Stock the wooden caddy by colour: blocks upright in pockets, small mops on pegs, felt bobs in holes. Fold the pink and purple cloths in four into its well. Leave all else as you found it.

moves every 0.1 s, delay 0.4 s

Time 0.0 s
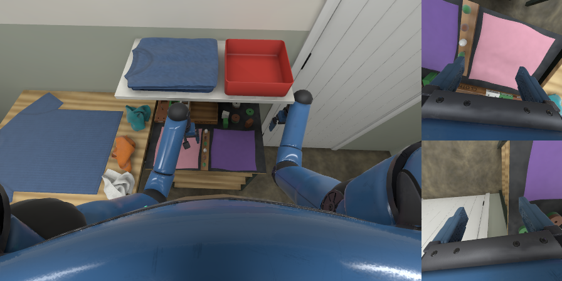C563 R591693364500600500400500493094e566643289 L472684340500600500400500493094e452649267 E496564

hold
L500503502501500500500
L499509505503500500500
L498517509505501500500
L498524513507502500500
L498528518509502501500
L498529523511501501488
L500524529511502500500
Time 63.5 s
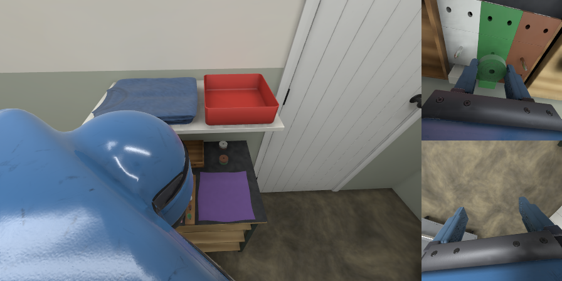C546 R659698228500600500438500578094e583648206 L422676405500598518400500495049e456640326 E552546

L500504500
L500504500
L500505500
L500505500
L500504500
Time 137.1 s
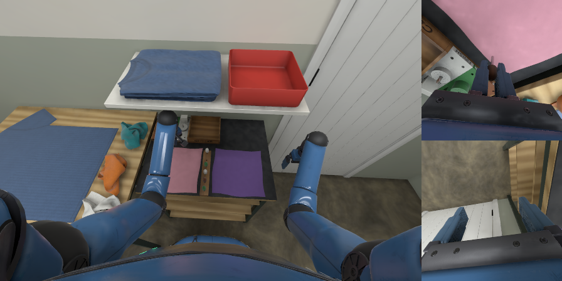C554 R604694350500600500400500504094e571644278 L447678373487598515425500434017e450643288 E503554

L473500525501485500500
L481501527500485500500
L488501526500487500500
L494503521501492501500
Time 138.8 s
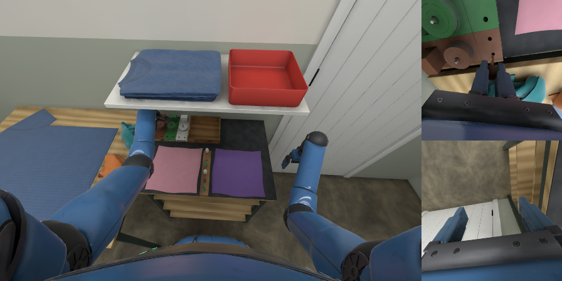C554 R604694350500600500400500504094e571644278 L420680396481598508459500409017e440625312 E503554

hold
hold
hold
hold
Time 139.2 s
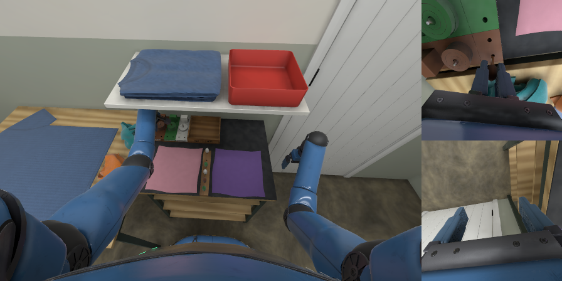C554 R604694350500600500400500504094e571644278 L419682396481598508459500409017e440625312 E503554

L500501500
L500502500
L500503500
L500504500
L500505500
L500504499
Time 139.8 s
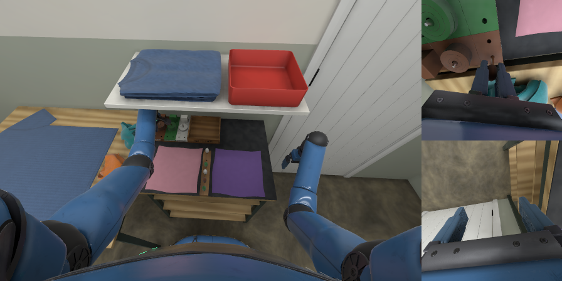C554 R604694350500600500400500504094e571644278 L420683396481598508459500409017e440625312 E503554

L500503499
L500503500
hold
L500500500
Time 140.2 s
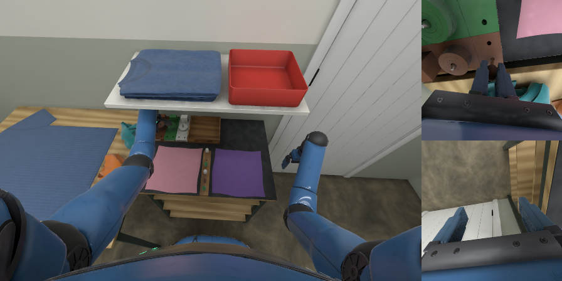C554 R604694350500600500400500504094e571644278 L420685396481598508459500409017e440625312 E503554

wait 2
L500500500500499499515
L500500500500499499513
L500500500500500500500
hold
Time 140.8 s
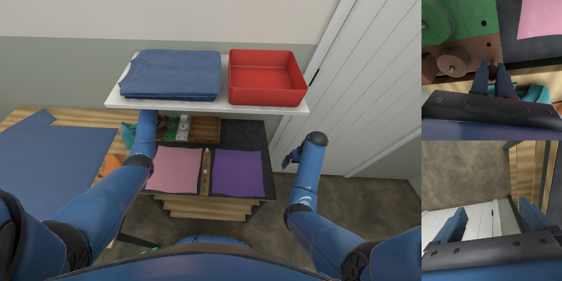C554 R604694350500600500400500504094e571644278 L420686396481598508459500409017e440625312 E503554

hold
hold
hold
hold
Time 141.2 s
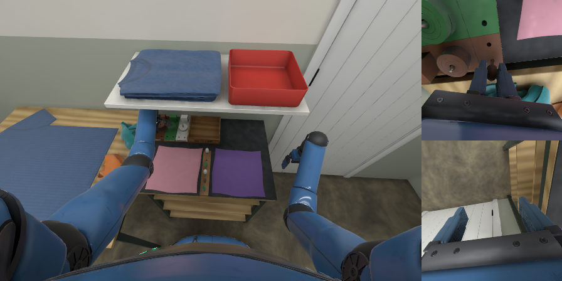C554 R604694350500600500400500504094e571644278 L420686396482598508460500408028e440625312 E503554

hold
L500494499
L500488499
L500486500
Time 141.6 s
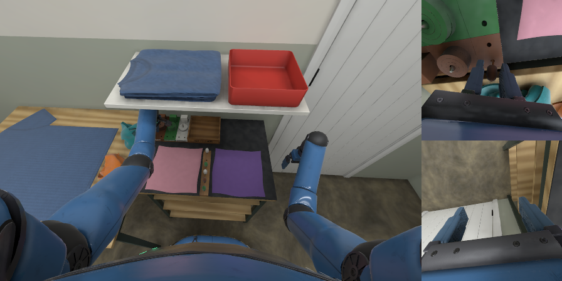C554 R604694350500600500400500504094e571644278 L420686396482598508460500408030e440625312 E503554

L500486500
L499486500
L500487499
L503489493
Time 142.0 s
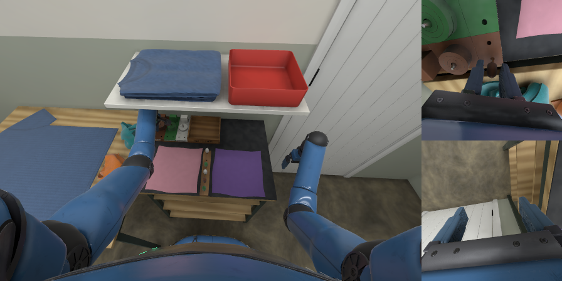C554 R604694350500600500400500504094e571644278 L420683396482598508460500408030e440625312 E503554

L508492486500501500500
L517495479500505500500
L525497475500509500500
L531499471500511500500
